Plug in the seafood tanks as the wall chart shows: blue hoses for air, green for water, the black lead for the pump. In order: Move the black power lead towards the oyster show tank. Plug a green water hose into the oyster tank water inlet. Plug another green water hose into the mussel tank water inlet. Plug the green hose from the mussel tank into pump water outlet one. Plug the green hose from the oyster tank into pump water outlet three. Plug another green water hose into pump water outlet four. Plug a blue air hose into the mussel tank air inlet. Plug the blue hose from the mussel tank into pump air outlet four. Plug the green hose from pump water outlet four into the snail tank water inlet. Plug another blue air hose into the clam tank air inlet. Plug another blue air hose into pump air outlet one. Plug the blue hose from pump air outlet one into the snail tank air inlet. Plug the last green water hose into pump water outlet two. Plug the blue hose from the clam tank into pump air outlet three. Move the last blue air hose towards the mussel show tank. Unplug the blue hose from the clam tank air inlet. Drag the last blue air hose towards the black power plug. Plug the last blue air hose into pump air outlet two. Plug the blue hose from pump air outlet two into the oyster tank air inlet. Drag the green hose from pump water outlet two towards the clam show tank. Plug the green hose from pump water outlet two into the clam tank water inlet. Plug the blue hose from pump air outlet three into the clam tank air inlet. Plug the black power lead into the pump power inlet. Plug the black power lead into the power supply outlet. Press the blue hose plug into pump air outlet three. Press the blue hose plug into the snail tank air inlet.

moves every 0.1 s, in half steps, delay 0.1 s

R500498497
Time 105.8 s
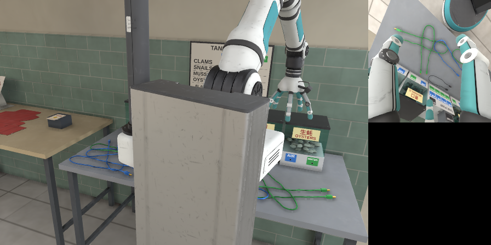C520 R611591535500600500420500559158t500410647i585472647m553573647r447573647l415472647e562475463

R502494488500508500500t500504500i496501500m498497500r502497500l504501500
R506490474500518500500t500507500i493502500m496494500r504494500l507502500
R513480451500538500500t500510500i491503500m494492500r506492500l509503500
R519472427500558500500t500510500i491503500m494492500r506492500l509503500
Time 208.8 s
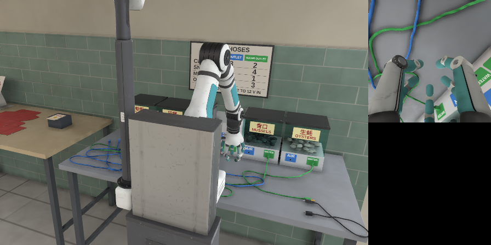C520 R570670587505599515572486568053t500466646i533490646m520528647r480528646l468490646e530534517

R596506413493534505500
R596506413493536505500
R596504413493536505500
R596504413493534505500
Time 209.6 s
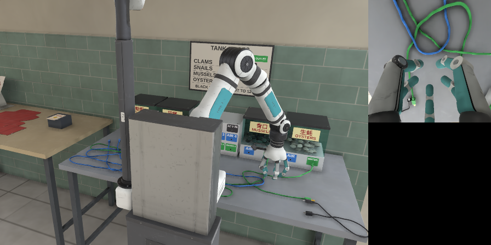C520 R612672549501600505597498523053t500466646i533490646m520528647r480528646l468490646e549538508

R584514424494532500500
R572516433494528500500
R552512450496520499500
R534508469498514499500
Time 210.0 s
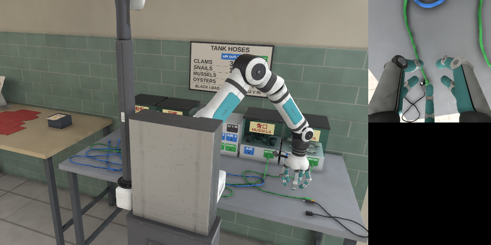C520 R630676532499600501600501499053t500466646i533490646m520528647r480528646l468490646e561544504

R517502486
hold
R497498500
hold
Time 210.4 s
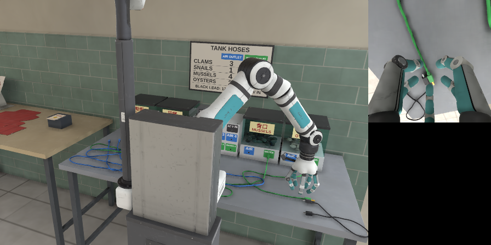C520 R635677528500600501600501493053t500466646i533490646m520528647r480528646l468490646e564546503

hold
hold
R497498500
hold
R497498500
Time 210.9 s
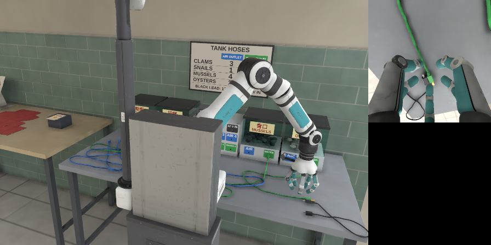C520 R635677528500600501600500493053t500466646i533490646m520528647r480528646l468490646e564546503

hold
hold
R483508496t500501500i499500500m499498499r501499500l501500500
R468518494498498499500
R464530493498496499500t500505499i493502498m495493498r504494498l507502498
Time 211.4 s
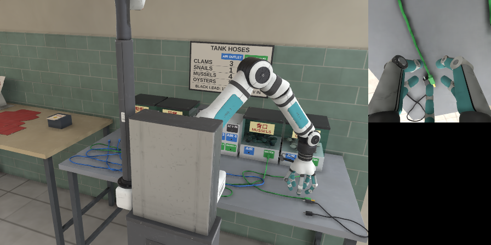C520 R632679528500600501600500493051t500466646i532490646m520527647r480528646l468490646e563545503

R468536494t500501500i499500500m500499500r500499500l501500500
R481534495t500501500i499501500m499499500r501499500l501500500
R494526498t500507498i491503497m495493497r506493497l509503497
R505514497t500500501i500500501m500501501r500500501l500500501
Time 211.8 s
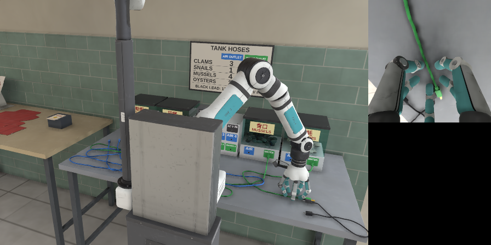C520 R627686527500600500600500495045t500469646i529491646m518524646r482525646l471490646e564546504

R512502495t500503499i496501499m497496499r503496499l504502499
R514498493t500497501i504499502m503504502r497503502l495499502
R514498493i503499501
R512498492
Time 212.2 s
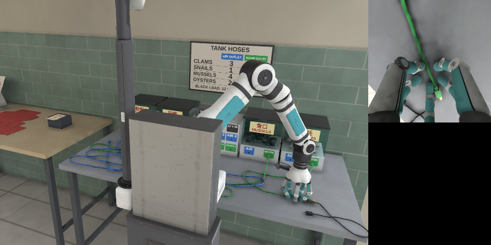C520 R630687526500600500600500495041t500471646i527491646m516522646r483523646l473492646e566548504

R508498491
R506498490r499502500
R506500490m501501500l499499500
R511500491
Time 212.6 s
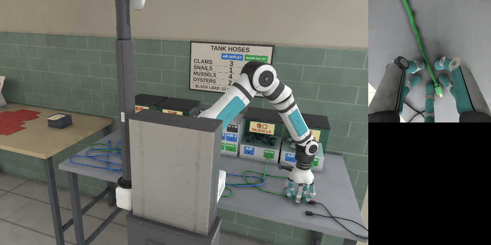C520 R632687524500600500600500495045t500469646i529491646m518524646r482525646l471491646e567549503

R512498492
R515498492m500501500
R516500493
R514500496
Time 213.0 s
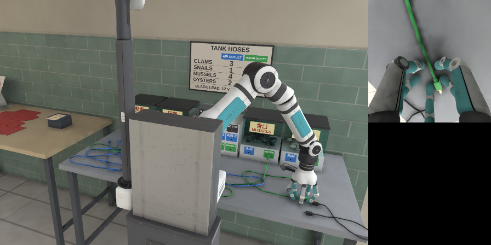C520 R635687523500600500600500495046t500469646i529490646m519525646r482525646l471490646e568550502

R511500496
R507500498
hold
Rl500501500
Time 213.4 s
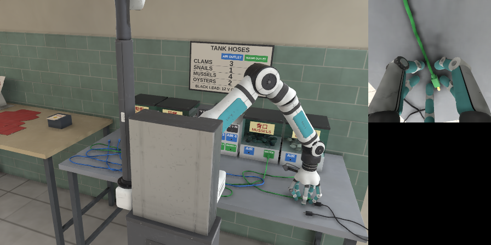C520 R638687522500600500600500495046t500469646i529490646m518525646r482525646l471490646e570551502

hold
Rt500501500i499501500m499499500r501499500l501501500
Rt500505500i496502500m497496500r503497500l504501500
Rt500508500i492503500m495494500r505494500l507502500
Rt500510500i490503500m494492500r506492500l510503500
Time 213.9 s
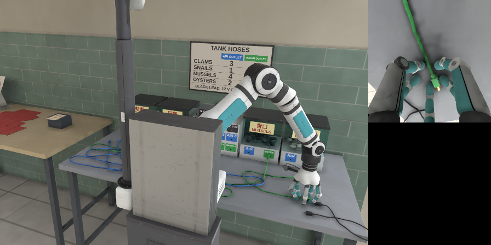C520 R638687522500600500600500495045t500470646i529491646m518525646r482525646l471491646e570551502

Rt500511500i489504500m493491500r506491500l511504500
Rt500511500i489504500m500499500r507490500l511504500
Rt500503499i495502498m496495498r504496498l504501498
Rt500510495i487504493m489486492r511488492l513504493
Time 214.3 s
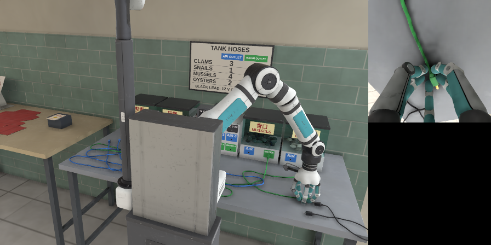C520 R638687522501600500600499495024t500483647i517495647m514517648r487516648l483495647e570551502

Rt500516490i479506486m483478486r515482486l519506487
Rt500517491i478506486m483479485r516482486l519506488
Rm484483487l512505492
hold
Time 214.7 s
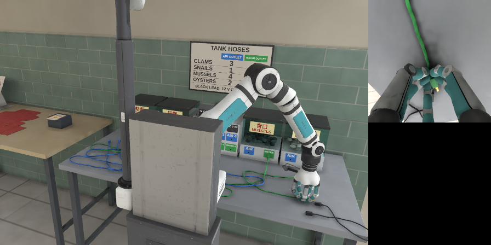C520 R638687522500600500600500495013t500488645i512498644m512511645r488507644l495497640e570551502

hold
hold
R498490499
R497480500500498500500
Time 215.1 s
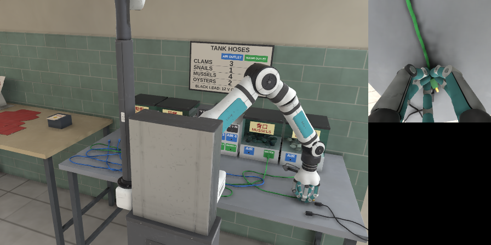C520 R638687522500600500600500495012t500488645i512498644m512511646r488507644l495497640e570551502

R495460506500494500500i481504488
R487438515500490500500
R473420529500482500500
R461412543500474500500
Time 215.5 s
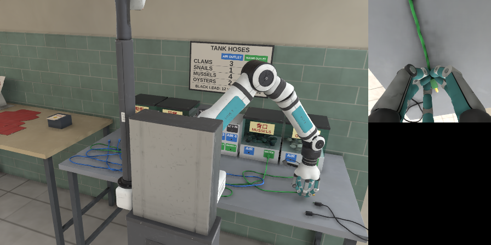C520 R637679524500600500600500499013t500488645i512498645m512512646r488507644l495497640e565547501

R446416552500468500500
R433424558500466500500
R419434563500466500500
R413440563499466502500
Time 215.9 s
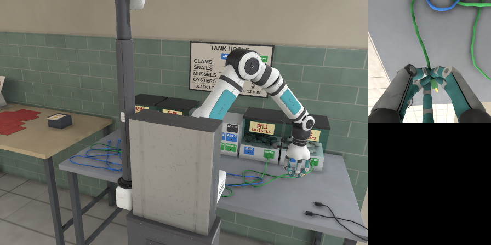C520 R626661535501600500598499522013t500488645i512499645m512512646r488507644l495497640e551537502

R412448565500466503500
R409458568502466501500
R405474569502466501500
R403486570503464500500
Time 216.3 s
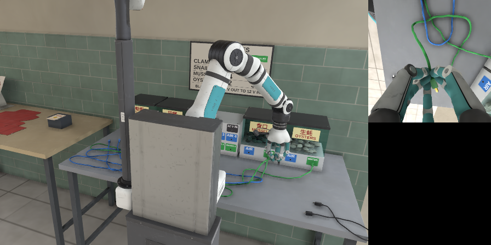C520 R607650550501600500589499546013t500488645i512499645m512512646r488507644l496497640e536531502

R404496571506466500500
R403498572507466498500
R403500572507466498500
R401500571507466498500
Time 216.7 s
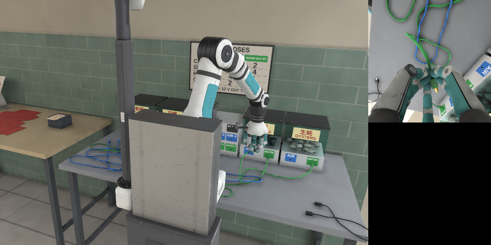C520 R586648566503600503574496568013t500487645i512499645m512512646r488507644l496497640e527529502

R403502572508466496500
R406504572508466496500
R417518571508466496500
R431534573507466495500
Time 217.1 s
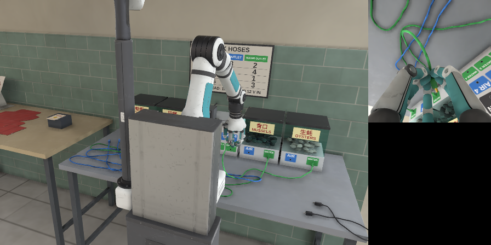C520 R567649580505600508556491582013t500487646i512499645m512512646r488507644l496497640e521528504

R448554574507468495500
R462568573507468495500
R471576572507468495500
R475576570507470495500
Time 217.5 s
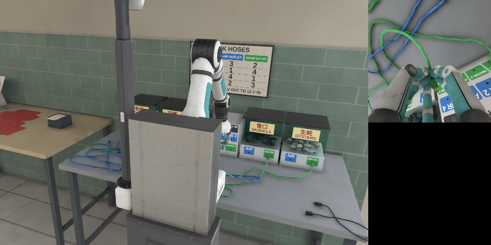C520 R552660599507599514530485594013t500487646i512499645m512512646r488507644l496497640e522532517

R484568562505474494500
R495560553505480494500
R504550542505486497500
R511540533505490497500
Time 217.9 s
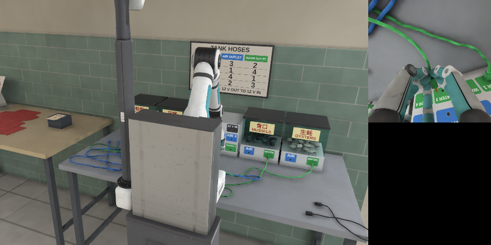C520 R548675613508598518511482598013t500487646i512499645m512512646r488507644l496497640e524541533

R514528524
R510518513
R506508505
hold
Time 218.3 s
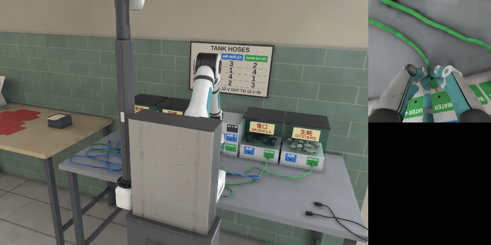C520 R550682619509598520506480598013t500487646i512499645m512512646r488507644l496497640e526546539

R501498498
hold
hold
R510494516502502501500
R519492534500502503500
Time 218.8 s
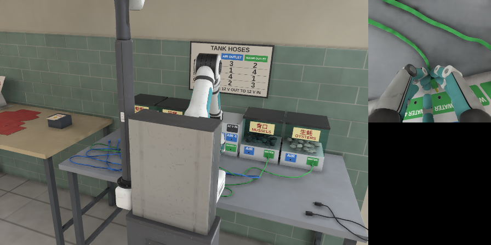C520 R550682620509598520506479598013t500487646i512499645m512512646r488507644l496497640e526547540

R517496533
R510502519
R505502512
R505500509
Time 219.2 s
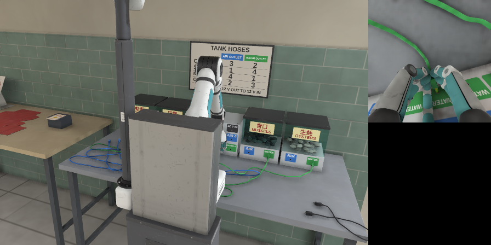C520 R553682626508598520507480598013t500487646i512499645m512512646r488507644l496497640e528550543

R503490505503500500500
R503480500507500498500
R501474498511500496500
R502472501515500494500
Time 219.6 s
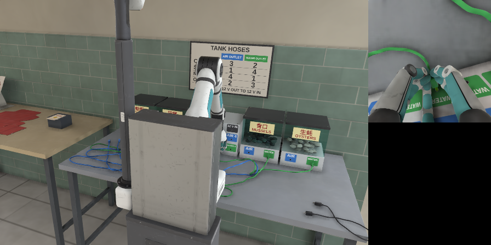C520 R554681627508597521507478597013t500487646i512498645m512511646r488506644l496497640e528549542

R502480504515500494500
R503490505514500496500
R503496505510500498500
hold
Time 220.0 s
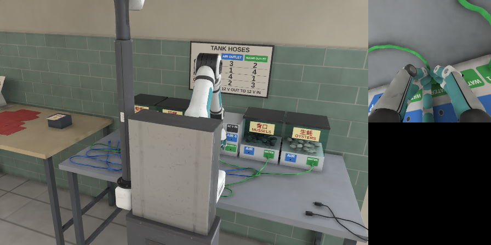C520 R554678628511595530506469595011t500488645i511498645m512509646r488506644l497497640e526546539

R503494503
hold
R503494503504502498500
R503492503511502496500
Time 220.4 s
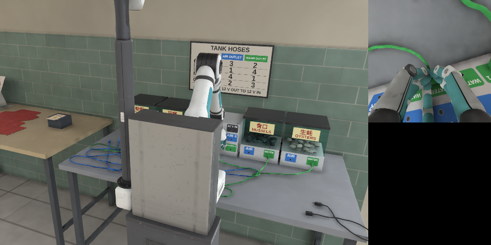C520 R554678628512594532506468594011t500488645i511498645m512509646r489506644l497497639e526546539

R505490504518500494500
R505490507518500494500
R505490512512500495500
R509490521
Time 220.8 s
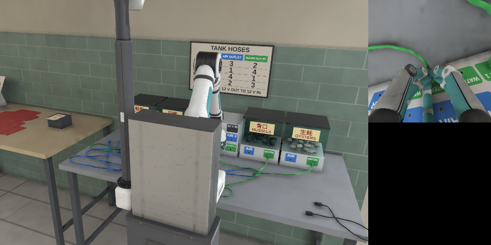C520 R554677628515591540504459591010t500487646i511498645m512509646r489506644l497497639e526545537

R512492526506502500500
R512492529t500515491i481505487
R514492530
Rt500512494i486505491m486492492r511494494l502505499
